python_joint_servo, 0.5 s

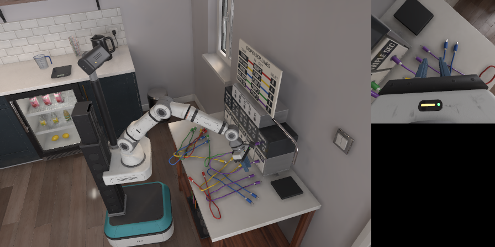R joints 24 38 74 -15 42 20, 714 -331 910, 34 -34 -88, -59 -81 8, 28. Torso joints 347. Base. Camera 334 -1244 1997, 6 78 -63, 99 -12 -6
arm.servo_j([0.418, 0.656, 1.300, -0.254, 0.727, 0.341])
arm.gripper.move(0.028)
torso.move(0.347)
base.move(0.000, 0.000, 0.000)

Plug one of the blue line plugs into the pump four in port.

arm.servo_j([0.501, 0.765, 1.267, -0.284, 0.642, 0.545])
